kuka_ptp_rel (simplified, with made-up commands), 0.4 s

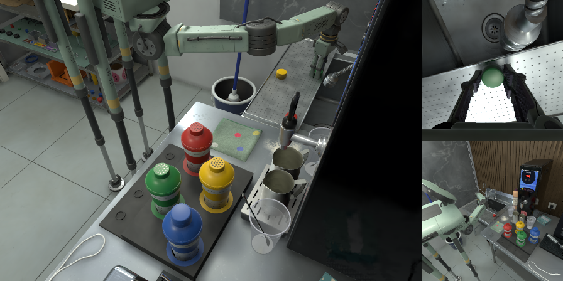R joints -20 98 -100 60 -78 86 84, 652 500 810, 0 0 -100, -9 -100 0, 43. Torso joints 613. Base. Camera 980 -653 1578, -42 54 -73, 79 61 0

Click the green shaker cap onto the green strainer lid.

PTP_REL {A1 5.29, A2 4.37, A3 2.53, A4 8.00, A5 2.30, A6 2.33, A7 2.82}
GRIP(33.7)
